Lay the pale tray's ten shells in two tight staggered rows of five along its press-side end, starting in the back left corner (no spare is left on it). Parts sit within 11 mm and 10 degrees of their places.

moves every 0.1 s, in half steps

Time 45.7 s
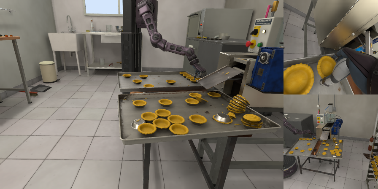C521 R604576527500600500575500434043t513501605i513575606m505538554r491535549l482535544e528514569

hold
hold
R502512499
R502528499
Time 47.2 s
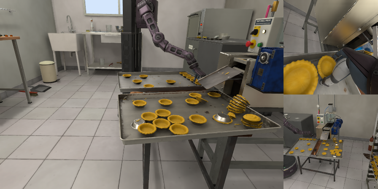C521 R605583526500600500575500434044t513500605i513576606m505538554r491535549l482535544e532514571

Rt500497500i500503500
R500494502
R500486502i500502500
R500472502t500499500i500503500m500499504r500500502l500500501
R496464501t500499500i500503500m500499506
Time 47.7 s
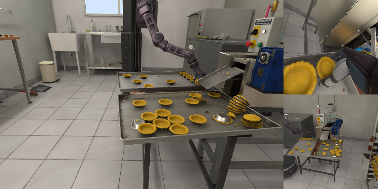C521 R605581526500600500575500434048t513498605i513580606m505538555r491535549l482535544e530514570

R483462502500504500500t500499500m500499506r501498503l501498503
R464466506500506500500t500499500i500501500m500500504r500498503l501498503
R436476510500508500500l500499502e419514487
R413486511500510500500m500500502r500500502l500500501e400514489
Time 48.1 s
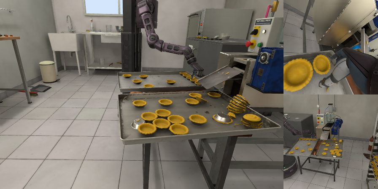C521 R598574527500600500573500431050t513496605i513582606m505537561r492533553l482533548e519516568

R398494513500512500500l500500501
R390498515500512500500r500500501
R387498517500512500500r500500501l500500501
R390500515500510500500l500500502
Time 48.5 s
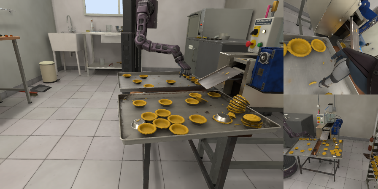C521 R576573530500600500567500425050t513496605i513582606m505537562r492533554l482533548e497518568

R396504515500510500500r500501501
R407508513500510502500
R432512511500510502500
R457514507500508500500
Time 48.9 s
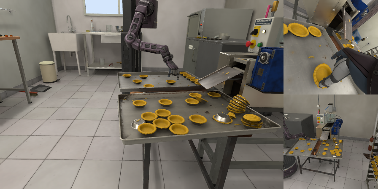C521 R557575532500600499561500421050t513496605i513582606m505537563r492534555l482533550e480516572

R481510504
hold
hold
hold
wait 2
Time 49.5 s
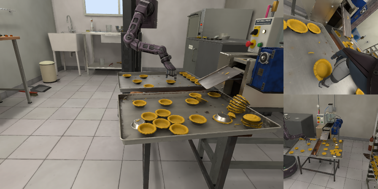C521 R554576532500600500560500420050t513496605i513582606m505537563r492534555l482533550e478516573

R502500500
hold
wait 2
R501518502t500497500i500503500
R501534502
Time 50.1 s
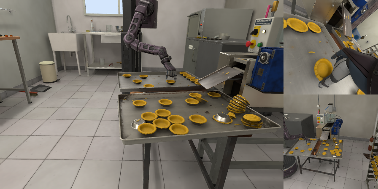C521 R555578532500600500560500420053t513495605i513584605m505537563r492534555l482533550e478517573

R501534502
R500524502
hold
hold
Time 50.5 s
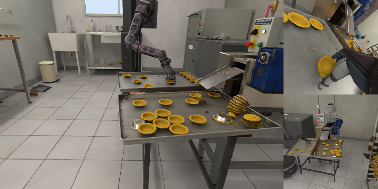C521 R554583532500600500560500420054t513493604i513583606m505537563r492534555l482533550e480519575

hold
R502500500t500512500i500491500
R502502500i500490500
hold
Rt500498500i500503500
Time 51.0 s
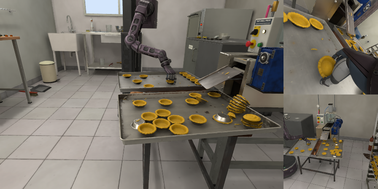C521 R555583532500600500560500420042t513502604i513576606m505537563r492534555l482533550e480519575

Rt500502501i500499501m500500498r500500499l500500498
R500498502i500497501m500500497r500500497l501500498
R500494502t500507500i500493500
R500486500m500500497l501501498
